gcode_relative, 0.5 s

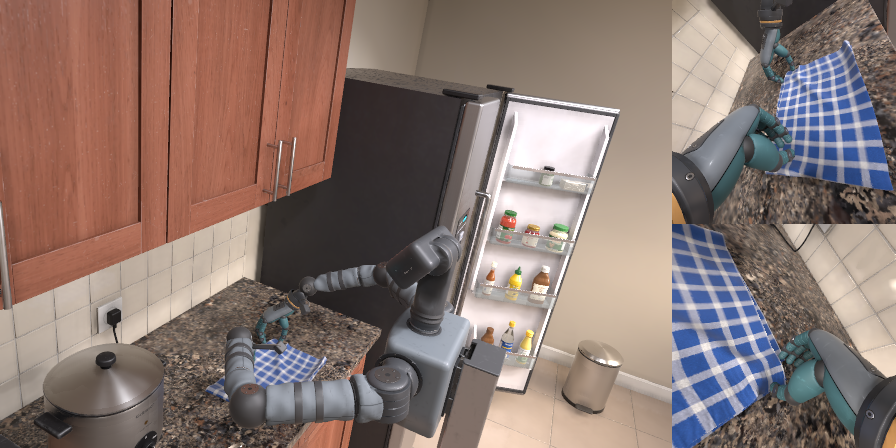R 570 -227 926, -2 -2 -100, 82 57 -3, 40, tips 15 19 124, 21 74 125, 4 74 126, -13 75 122, -28 77 110. L 491 40 989, 2 -4 -100, -47 88 -4, 8, tips 15 -35 125, 21 -59 125, 4 -58 125, -13 -59 122, -28 -61 109. Camera -118 1004 1886, 37 -86 -35, -89 -43 14

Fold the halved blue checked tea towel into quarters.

T1 G91 G1 X0.7 Y-6.4 Z0.1 A-0.3 B0.3 C-10.5 S31.3
T1 M100 (thumb) 0.3 9.9 -1.5
T1 M100 (index) -0.5 -5.5 -0.7
T1 M100 (middle) 0.0 -4.6 -1.0
T1 M100 (ring) 0.0 -8.3 0.0
T1 M100 (little) 0.1 -8.2 0.0
T2 G91 G1 X0.0 Y0.0 Z0.0 A0.0 B0.0 C0.0 S8.5
